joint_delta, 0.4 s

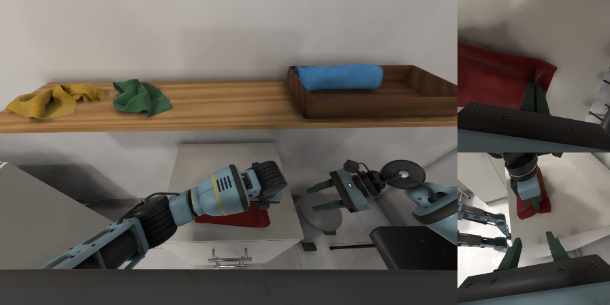R joints 36 65 -21 114 -76 69 -65, 397 -270 858, 2 71 -70, 100 -3 0, 50. L joints 73 -7 -72 80 39 -99 73, 422 -110 765, 9 -1 -100, -4 -100 1, 2. Torso joints 419. Base. Head 0 49. Camera 185 0 1323, 66 0 -75, 0 -100 0

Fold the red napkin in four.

L496533526577516474511501 B500500500 E500499
